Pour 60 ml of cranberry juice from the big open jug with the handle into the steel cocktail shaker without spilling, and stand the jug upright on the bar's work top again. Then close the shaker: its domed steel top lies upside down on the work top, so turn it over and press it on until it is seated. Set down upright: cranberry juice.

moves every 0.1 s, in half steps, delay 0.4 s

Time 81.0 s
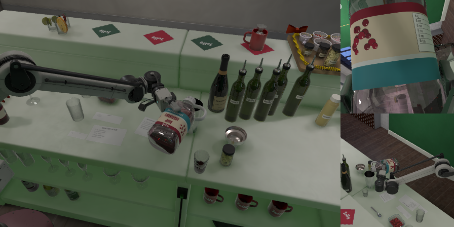C545 R506667410543505410505600508115e383612406

R500490502491500505500
R500490502
R500492500493500503500
R498492500
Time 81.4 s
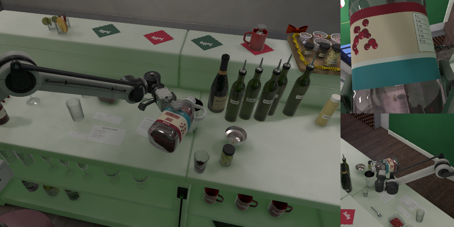C545 R507666411543503410503600505115e383612406

hold
hold
hold
R500496500
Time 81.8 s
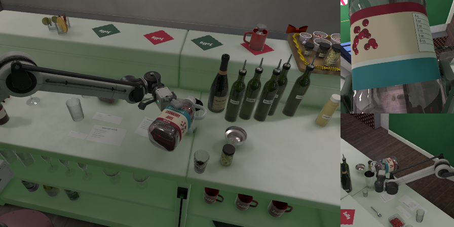C545 R507666411543501410501600502115e383612406

hold
hold
hold
hold
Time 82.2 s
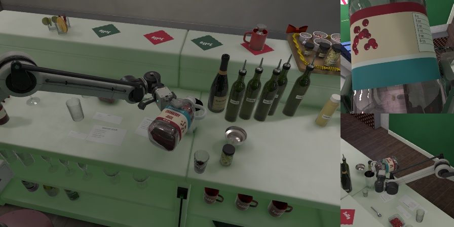C545 R507665411543501410501600501115e383612406

hold
hold
hold
hold
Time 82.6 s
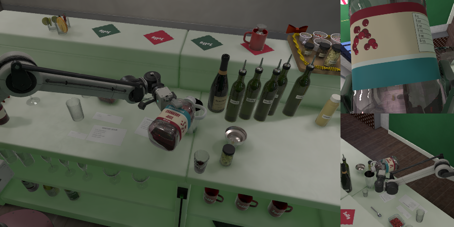C545 R507665411543501410501600501115e383612406

hold
hold
hold
hold
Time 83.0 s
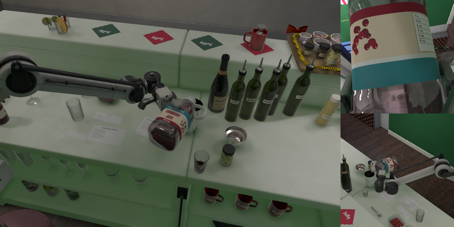C545 R507665411543501410501600501115e383612406

hold
hold
hold
hold
